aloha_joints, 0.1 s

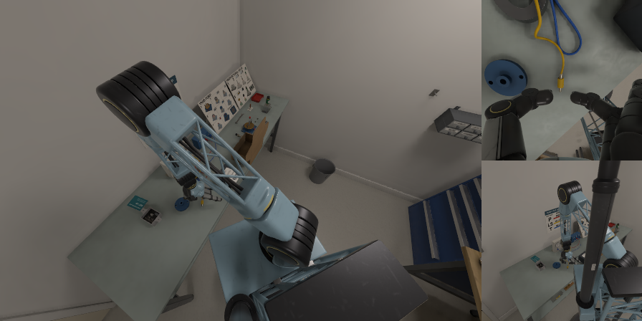R joints -40 47 -8 126 19 11 121, 474 253 67, -1 -6 -100, -26 -96 6, 28, tips 0 -27 158, 30 124 157, 0 25 160, -30 121 160. Torso joints 693. Base. Camera 8 175 986, 56 -23 -80, -38 -93 0
[-0.701, 0.821, -0.143, 2.192, 0.328, 0.190, 2.112, 0.19, 0.000, -0.027, 0.158, 0.030, 0.124, 0.157, 0.000, 0.025, 0.160, -0.030, 0.121, 0.160, 0.693, 0.000, 0.000, 0.000]

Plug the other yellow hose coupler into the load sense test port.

[-0.679, 0.882, -0.117, 2.177, 0.336, 0.140, 2.095, 0.17, 0.000, -0.027, 0.157, 0.030, 0.124, 0.157, 0.000, 0.023, 0.159, -0.030, 0.124, 0.158, 0.693, 0.000, 0.000, 0.000]
